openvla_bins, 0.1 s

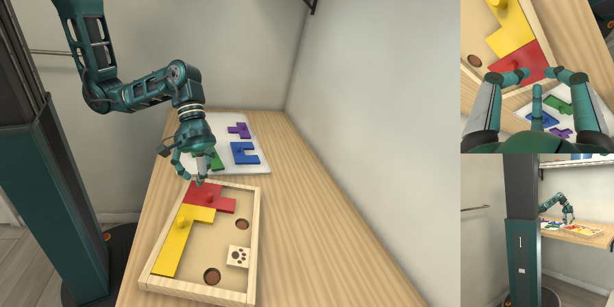R -87 58 577, -4 84 54, -40 -51 76, 29, tips 0 -23 152, 20 11 152, -19 11 152. Base. Camera 1319, 9 -83 -56

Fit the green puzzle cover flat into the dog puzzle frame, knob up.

131 118 143 130 116 122 54 128 128 128 128 128 128 128 128 128 128 128 128
